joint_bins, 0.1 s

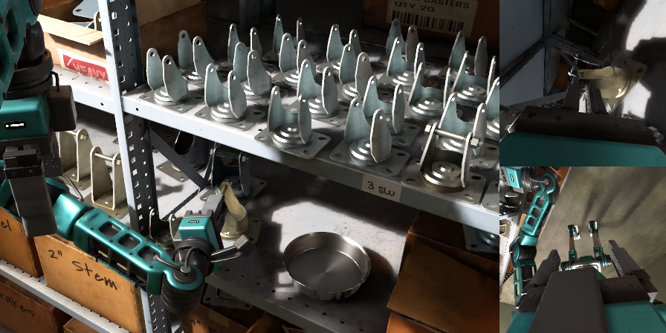R joints 120 22 -85 102 -59 99 -96, 345 -33 347, 0 0 -100, 0 -100 0, 94. L joints 46 8 -65 58 -42 -109 -157, 574 249 82, 42 91 1, 19 -8 -98, 16. Torso joints 136. Camera 450 -533 684, 19 82 -55, 97 -23 1

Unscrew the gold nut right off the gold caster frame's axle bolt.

128 128 128 128 128 128 128 255 126 126 134 127 123 129 159 21 128
